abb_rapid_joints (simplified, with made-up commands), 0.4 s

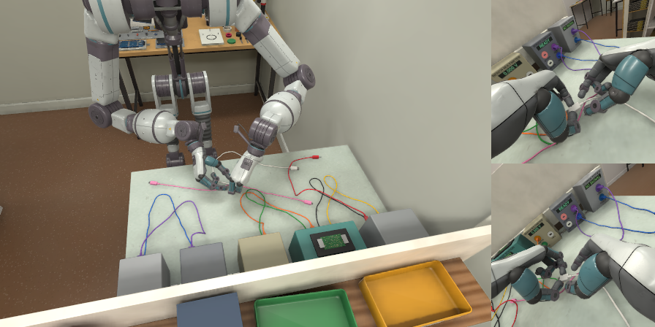R joints 16 19 -50 118 -24 -55 125, 522 124 52, 42 78 -47, 81 -56 -19, 16, tips 21 33 153, 23 83 155, 8 55 93. L joints 25 45 -30 118 47 -62 10, 545 165 37, -9 -12 -99, -84 54 1, 4, tips 25 -40 133, 27 -73 135, 9 -56 78. Torso joints 536. Base. Camera 1180 28 943, -63 17 -76, 21 98 4
T_ROB_R: MoveAbsJ [15.8,18.9,-50.0,118.0,-24.4,-55.2,124.9], v10, fine, tool0;
T_ROB_R: g_MoveTo 15.7;
T_ROB_R: Set_thumb [21.2,32.7,153.1];
T_ROB_R: Set_index [22.9,83.1,154.8];
T_ROB_R: Set_middle [8.4,54.6,93.3];
T_ROB_L: MoveAbsJ [24.8,44.8,-29.7,117.6,47.1,-62.1,9.7], v10, fine, tool0;
T_ROB_L: g_MoveTo 3.9;
T_ROB_L: Set_thumb [24.6,-39.9,132.9];
T_ROB_L: Set_index [26.8,-72.9,135.2];
T_ROB_L: Set_middle [8.9,-55.6,78.2];
Set_torso [536.0];
Set_base [0.0,0.0,0.0];

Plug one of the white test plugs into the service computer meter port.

T_ROB_R: MoveAbsJ [17.3,18.5,-50.3,116.2,-21.5,-53.9,124.0], v40, fine, tool0;
T_ROB_R: Set_thumb [20.9,32.5,153.1];
T_ROB_R: Set_index [22.3,83.5,154.7];
T_ROB_R: Set_middle [8.3,54.6,93.3];
T_ROB_L: g_MoveTo 0.0;
T_ROB_L: Set_thumb [26.4,-46.2,130.7];
T_ROB_L: Set_index [27.5,-67.1,132.2];
T_ROB_L: Set_middle [8.9,-55.6,78.1];
